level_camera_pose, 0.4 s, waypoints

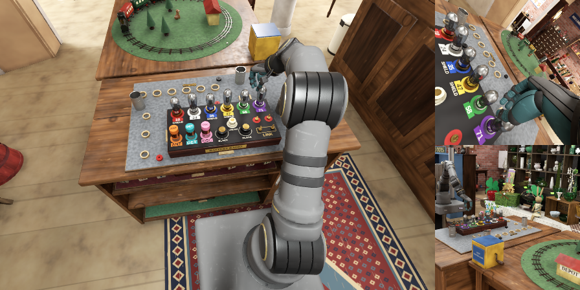R 142 534 619, 1 100 -1, -50 1 86, 10, tips 13 28 104, 18 49 105, 3 51 105. Base. Head -9 56. Camera 725, 0 83 56, 100 0 0
R536634405501600499450501586010t500500500i500500500m500500500 B500500500 E500500

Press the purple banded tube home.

R545636413501600500459500591009t500501500i500501501m500499500
